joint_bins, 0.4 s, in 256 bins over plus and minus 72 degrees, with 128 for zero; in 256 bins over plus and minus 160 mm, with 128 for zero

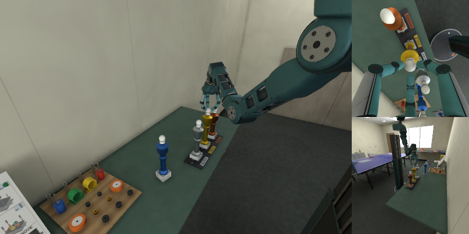R joints 43 36 85 -8 -82 -169, 464 -382 295, 0 -1 -100, -56 83 -1, 33, tips 0 -25 152, 21 12 152, -21 12 153. Torso joints 838. Base. Camera 158 461 697, 47 -75 -47, -85 -53 1

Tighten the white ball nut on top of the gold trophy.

128 126 127 128 131 128 58 128 128 128 128 128 128 128 128 128 128 128 128 128
